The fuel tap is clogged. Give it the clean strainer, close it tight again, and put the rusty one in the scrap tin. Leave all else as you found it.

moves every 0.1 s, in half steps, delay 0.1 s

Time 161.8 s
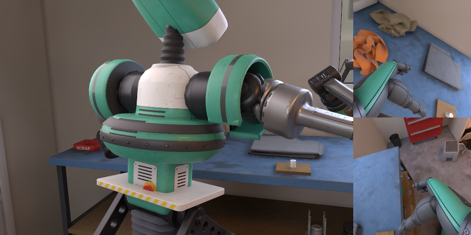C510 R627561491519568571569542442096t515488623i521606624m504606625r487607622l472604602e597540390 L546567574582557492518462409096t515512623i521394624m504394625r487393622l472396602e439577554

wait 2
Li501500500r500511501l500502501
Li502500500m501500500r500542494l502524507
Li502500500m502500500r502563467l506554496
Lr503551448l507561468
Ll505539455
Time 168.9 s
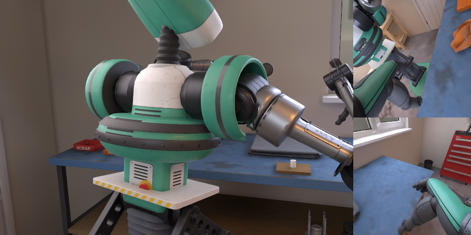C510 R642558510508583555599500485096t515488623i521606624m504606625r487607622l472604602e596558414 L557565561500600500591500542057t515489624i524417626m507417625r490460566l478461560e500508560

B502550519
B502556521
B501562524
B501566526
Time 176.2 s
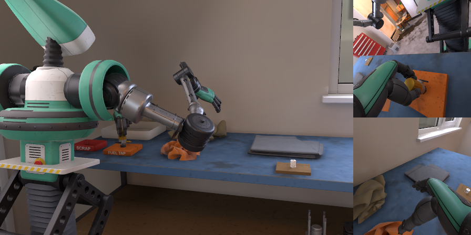C510 R529557610492583555599500515096t515488623i521606624m504606625r487607622l472604602e515558505 L433586631499600500452499588024t520471623i524434626m506429626r490457556l478458551e352517627

L500490511500386497500t498475491e418444485
L502490513500386497500e446420473
L500490514498406496500t498473489i497517494m499517493e478416474
L499490513501440496500
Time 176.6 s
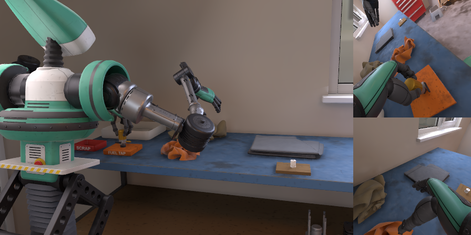C510 R529557610492583555599500514096t515488623i521606624m504606625r487607622l472604602e515559505 L433586631498600500406499535025t521471623i524434626m506429625r490457556l478458551e337506624

L499490513501464499500
L499490513501472499500
L499490513501474499500
L499490513501474499500
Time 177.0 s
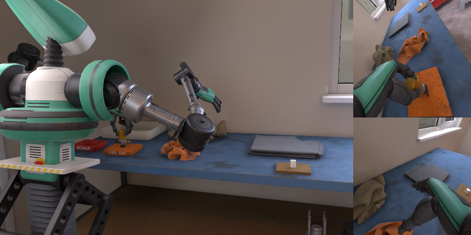C510 R530557610492583555599500514096t515488623i521606624m504606625r487607622l472604602e515558505 L433586631499600499400499500025t521471623i524433626m505429625r490457556l478458551e339494620

L500490511501474499500
L497490511501474499500e535448469
L497490511501474499500e522464477
L497492509500474500500e511480486
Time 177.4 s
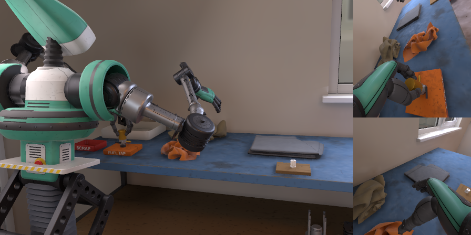C510 R530557610492583555599500514096t515488623i521606624m504606625r487607622l472604602e515558505 L433586631500600499402500482024t521471623i524433626m505429625r490457556l478458551e346484615

L496492507500474500500e504486490
L494492506500472500500e501490493
L494492506500472500500e489504503
L494492506500472500500
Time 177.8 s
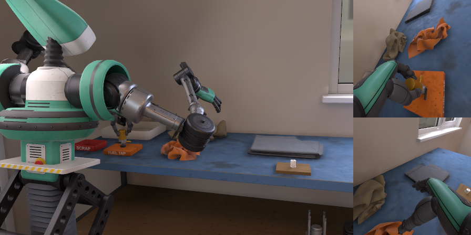C510 R530557611492583555599500514096t515488623i521606624m504606625r487607622l472604602e515558505 L434586632500600500406500466024t521471623i524434626m505429625r490457556l478458551e348481613

L493492507501470501500
L493492507501470501500
L493492507501472501500
L493494507500454500500
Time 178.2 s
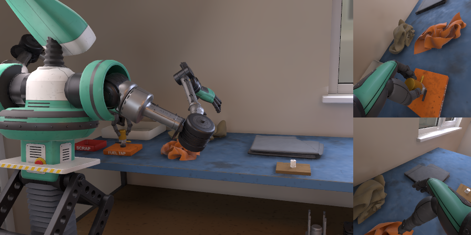C510 R530558611492583555599500514096t515488623i521606624m504606625r487607622l472604602e515558505 L434586632500600500416500446024t521471623i523433626m505429625r490457556l478458551e345485616

L490494507499420501500e506542522
L490494507499396501500e532542522
L489496506499388504500e565524510
L490496505499386504500e586510496
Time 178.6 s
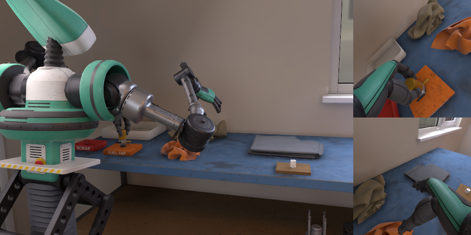C510 R530558611492583555599500514096t515488623i521606624m504606625r487607622l472604602e515559505 L435585632501600499458500409025t522471623i524433626m505430625r490457556l478458551e348492620

L489498503499386504500t495473489i498518494m500516494e583520496
L487498502497386503500
L487498502496386504500
L487498499496388504500
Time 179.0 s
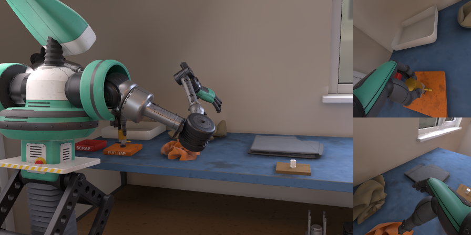C510 R530558611492583555599500514096t515488623i521606624m504606625r487607622l472604602e515558505 L435585633502600500537500407024t523472624i525435625m506431625r490457556l478458551e365497619

L489498497496388504500t494470488i497515495m500514495e559536490
L490500496497400503500
L491500495497424503500
L491498495497454503500t494471488
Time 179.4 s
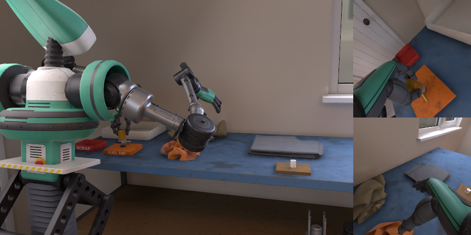C510 R530558611492583555599500515096t515488623i521606624m504606625r487607622l472604602e515559506 L434585634501600501590499456024t522473624i525436625m506432625r490457556l478458551e378505617

L493498493499480501500
L493500493499494501500
Lt495469488i497513496
hold
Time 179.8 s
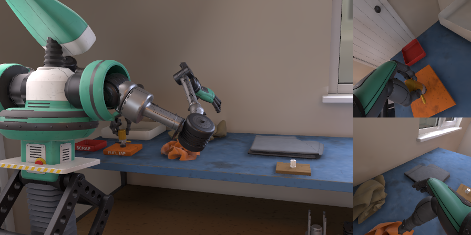C510 R530558611492583555599500515096t515488623i521606624m504606625r487607622l472604602e515559506 L434585634501600501595500470024t521474624i524437625m506432625r490457556l478458551e380507617

L497498492t497484495i499507498m500506498
L500500492t500501500i501500500m500501500
L503500491500504500500i500499500m500499500
L503500491500510500500t499502500i500499500m500499500
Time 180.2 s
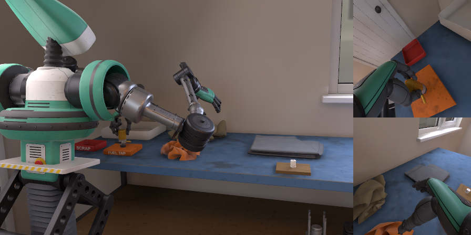C510 R529557611492583555599500515096t515488623i521606624m504606625r487607622l472604602e515559505 L434584634500600500595500470027t522475624i525435625m506431625r490457556l478458551e380508617

L503500494500522500500t499502500i499499500m500498500
L501500496500538500500t499503500i499499500m500498500
L500500497501562499500t497507500i499492499m500493499r500502504l500501501e477470503
L500498497501590499500t496506500i499491499m500493500r500501503l501502505
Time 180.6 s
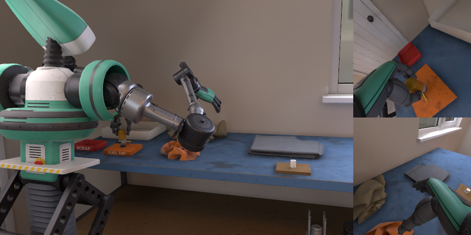C510 R529557611492583555599500515096t515488623i521606624m504606625r487607622l472604602e515559505 L435585633500600500587500451034t521478624i525431626m506428625r490457556l478458551e379506617

L497498497501606499500t495504500i499492499m500496500r500502507l500501504e437472517
L497496497501610499500i499498500m500500501r500500504l500501503e417498529
L497496500503610497500m500502500r500500504l500500502e406508529
L499500501503610497500i500502501r500500502
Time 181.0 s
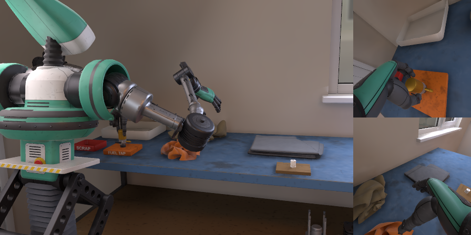C510 R529557610492583555599500515096t515488623i521606624m504606625r487607622l472604602e514558505 L435584632500600500530500404045t516483624i523423625m506423625r490459562l478460556e367501620

L499496501503610497500r500500502l501500502e401494511
L499494501503610497500
L497496500503610497500t499499500r500501501l500500502e405496498
L497498500503608497500r500501501
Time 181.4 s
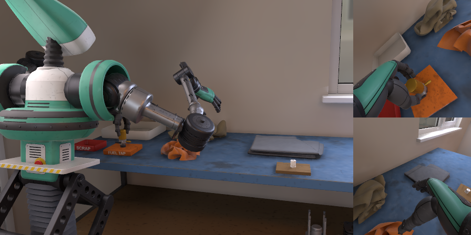C510 R529557611492583555599500515096t515488623i521606624m504606625r487607622l472604602e515558505 L435584633499600500452499412044t516483624i524424626m506424625r490459565l479460558e347501623

L497498503503598497500r500501501e442496492
L500496506501580496500
L500496506501566496500l501501501
L500496506501560496500
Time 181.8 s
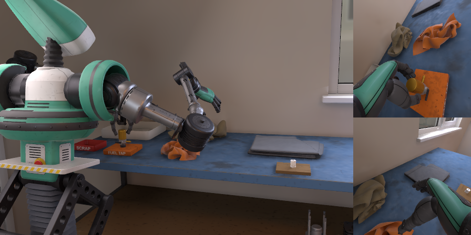C510 R529557611492583555599500515096t515488623i521606624m504606625r487607622l472604602e515559505 L434585632499600500408499460043t515482624i524424626m506424625r490460566l478460559e335501622

L500498508501558499500
L500500508503560500500
L497502506503562500500
L497500503501568499500
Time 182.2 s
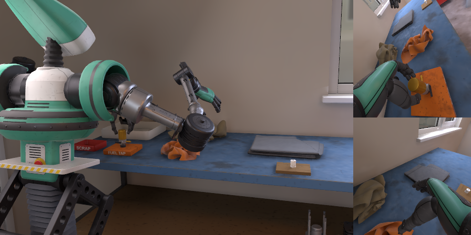C510 R529557611492583555599500515096t515488623i521606624m504606625r487607622l472604602e515559505 L434585633499600501400499503043t515482624i524424626m506424625r490460566l479461560e332507623

L499500501501580499500
L499502501503592500500e550556514
L501502501503602500500
L503502500503608500500e595528507
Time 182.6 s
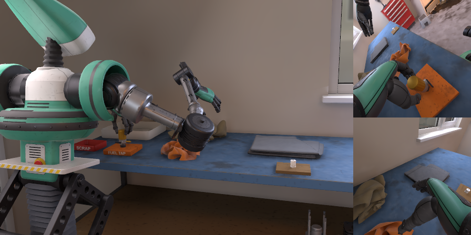C510 R529557611492583555599500514096t515488623i521606624m504606625r487607622l472604602e515559505 L434584633500600501420500560043t515482624i524424626m506424625r490460566l479461560e336521626

L501504499503610500500
L501502499503612500500e614508493
L501504499504612501500
L501504499504612501500e611496476
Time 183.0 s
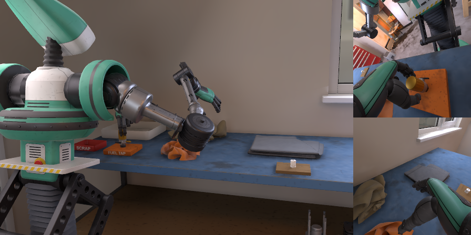C510 R529557611492583555599500514096t515488623i521606624m504606625r487607622l472604602e515558505 L434584633501600500477501597043t515482624i524424626m506424625r490460566l479461560e356526627

L501502499504612501500
L501500499506608503500
L500500497506586503500e556488476
L500500500504560501500
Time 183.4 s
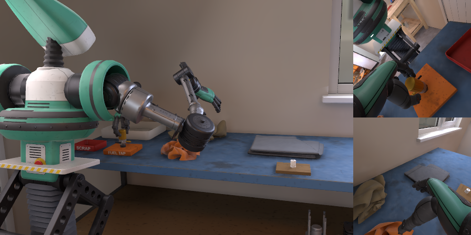C510 R529557611492583555599500514096t515488623i521606624m504606625r487607622l472604602e515559506 L435585633501600499553501585043t515482624i524424626m506424625r490460566l479461560e376526621

L497500503504532501500
L499500501503512500500
hold
hold
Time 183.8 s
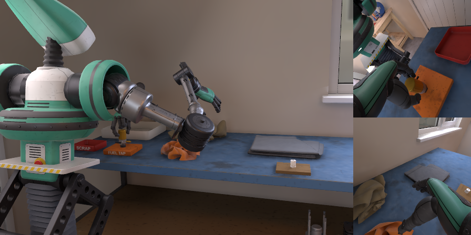C510 R529557611492583555599500515096t515488623i521606624m504606625r487607622l472604602e515558505 L435584633501600500575500566043t515482624i524424626m506424625r490460566l479461560e379524619

L500500500501500501500t500498500i500504499m500502500
Lt500496500i500506499m500505500
Li500505500
Lt500497500i500499500m500505500
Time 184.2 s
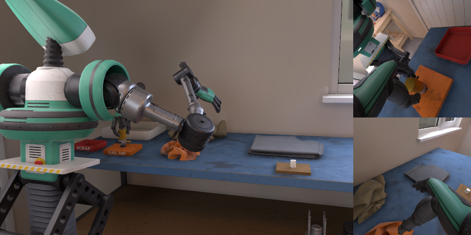C510 R529557611492583555599500515096t515488623i521606624m504606625r487607622l472604602e515558505 L435584633500600500575500566037t515480624i524428625m506427625r490460566l479461560e380524619

Lt500497500i500498500m500499500
Lm500499500
Lt500497500
Lt500497500
hold
Lt500497500
Lt500502500
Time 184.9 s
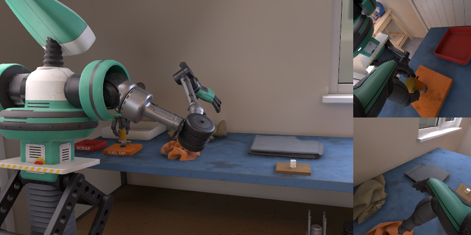C510 R529557611492583555599500515096t515488623i521606624m504606625r487607622l472604602e515558505 L435584633500600500575500566034t515475624i524426625m506426625r490460566l479461560e380524619

Lt500493499i500504500m500505499r500500499l500499499
Lt501483495i499509498m500509497r500500497l500500497
Lt502476492i499512497m500513496l501500497
L500500500500498500500r500500497l501500497
L500498500500482500500t502477493i499510498m500513496r500500497l501499497
L499498501500460500500
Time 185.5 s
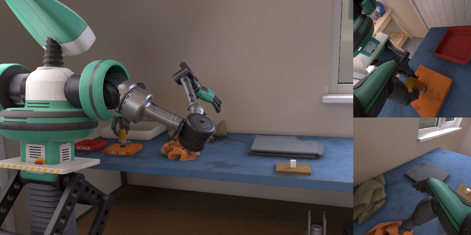C510 R529557611492583555599500515096t515488623i521606624m504606625r487607622l472604602e515558505 L435585633500600500574500568028t516472623i524429625m506428625r490460562l479461556e380524619

L499498501499428499500r500500497l500500498e461506518
L499498501497402500500r500500497l500500498
L499496501497390500500e417504529
L500494503497388500500
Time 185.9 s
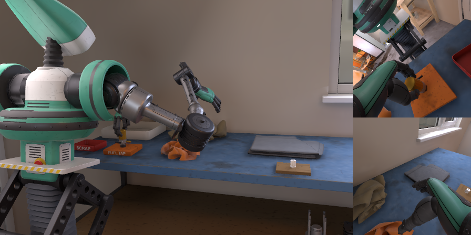C510 R529557611492583555599500515096t515488623i521606624m504606625r487607622l472604602e515558505 L434585633500600500527500596028t516471624i524429625m507427625r490460559l479460553e372525623

L500494503499386499500i498512497r500499498l500499498e390494523
L502494504499386499500
L502492504497386497500e386482505
L503492506497386497500t499479493m499514495r499498499l500499499e394472496
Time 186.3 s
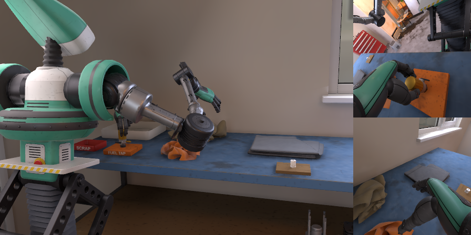C510 R529557610492583555599500515096t515488623i521606624m504606625r487607622l472604602e514558505 L434585632498600501449499586028t518471624i525428625m507427625r491459557l479459551e351525627

L503492506498388496500e411458490
L504490504500392497500e435438485
L506490506500410497500e466426484
L506490506498428496500e493420485
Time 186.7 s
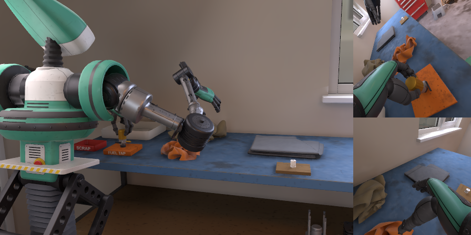C510 R529557610492583555599500515096t515488623i521606624m504606625r487607622l472604602e515559505 L433585632498600500403498524028t518472624i525429625m506428625r490458556l478458551e333517625

L507490504500438497500e508420483
L507490504500442497500t497477491i498510497m500511496r500499500
L506492503500444497500e519446485
L504492501501444499500e513474493
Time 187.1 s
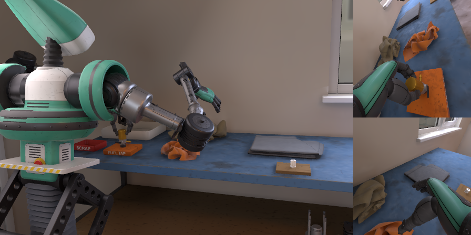C510 R529557610492583555599500515096t515488623i521606624m504606625r487607622l472604602e515558505 L434586632499600499401499485028t517473624i524430625m506430625r490458556l478458551e334501622

L503492503500442500500e510490498
L503492506500434500500
L503494506501416501500
L503494503501398501500t502475492i498508498e565498504
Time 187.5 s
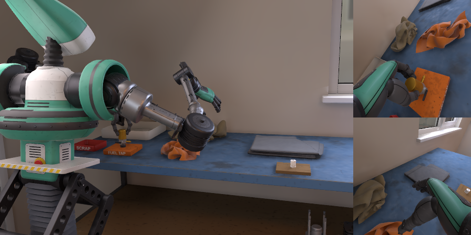C510 R529557611492583555599500514096t515488623i521606624m504606625r487607622l472604602e514558505 L434585632500600498421499438028t514473624i524431624m507429625r490457556l478458551e337498622

L502494504500388503500
L502496504500386503500e596500497
L502496504500386503500
L500498503500386503500e599516489
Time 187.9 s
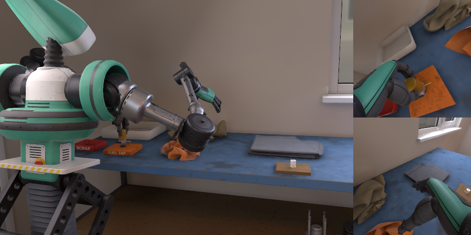C510 R530557610492583555599500514096t515488623i521606624m504606625r487607622l472604602e515559506 L435585632501600499479499402028t514473624i524431625m507429625r490457556l478458551e352499622

L499498504499384504500
L499498504496386504500e579532487
L497500503497386503500
L497500500497394503500
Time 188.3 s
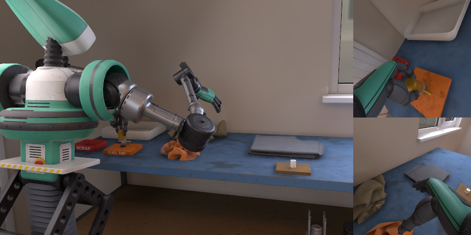C510 R530557611492583555599500514096t515488623i521606624m504606625r487607622l472604602e515558505 L435584633501600500565499424028t514473624i524431624m507429625r490457556l478458551e370504620

L497500500497418503500t504475492m499511497e537530491
L497500500499446501500
L497500500499472501500
L499500499
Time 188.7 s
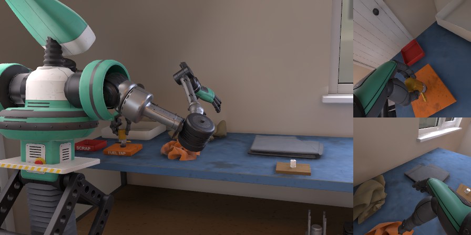C510 R529557611492583555599500514096t515488623i521606624m504606625r487607622l472604602e514558505 L435584633500600500594500466028t515473624i524431624m506429625r490457556l478458551e379510618

L499500499500500500500
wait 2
Lt501484495i499506499m500507498
L497500500500504500500t500496499i500501500m500502500
L497500500500508500500t500501500i500499500m500499500
